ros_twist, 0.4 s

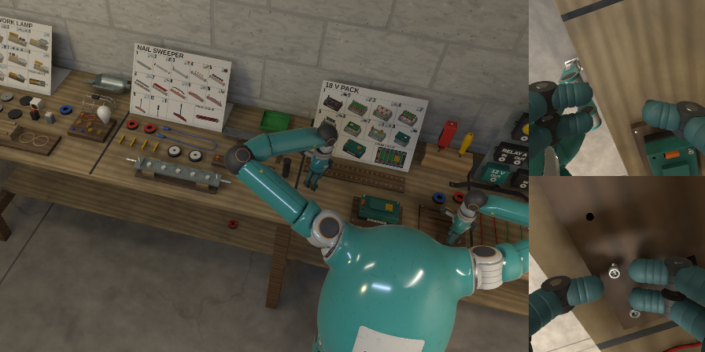R 331 -238 25, 0 0 -100, 93 -37 0, 16, tips 0 -18 130, 12 16 131, -12 16 131. L 343 282 173, 0 0 -100, 93 -37 0, 33, tips 0 26 129, 12 -24 131, -12 -24 131. Base. Camera -786 299 1485, 64 10 -76, 22 -97 6

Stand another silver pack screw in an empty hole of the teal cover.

right_twist: {linear: {x: 0.000, y: 0.000, z: -0.015}, angular: {x: 0.00, y: 0.00, z: 0.00}}
right_gripper: {position: 0.015}
right_thumb: {thumb_x: 0.000, thumb_y: 0.006, thumb_z: 0.000}
right_index: {index_x: 0.000, index_y: -0.006, index_z: 0.000}
right_middle: {middle_x: 0.000, middle_y: -0.005, middle_z: -0.001}
left_twist: {linear: {x: 0.000, y: 0.000, z: 0.000}, angular: {x: 0.00, y: 0.00, z: 0.00}}
left_gripper: {position: 0.034}
left_thumb: {thumb_x: 0.000, thumb_y: 0.000, thumb_z: 0.000}
left_index: {index_x: 0.000, index_y: 0.000, index_z: 0.000}
left_middle: {middle_x: 0.000, middle_y: 0.000, middle_z: 0.000}
cmd_vel: {linear: {x: 0.000, y: 0.000}, angular: {z: 0.000}}
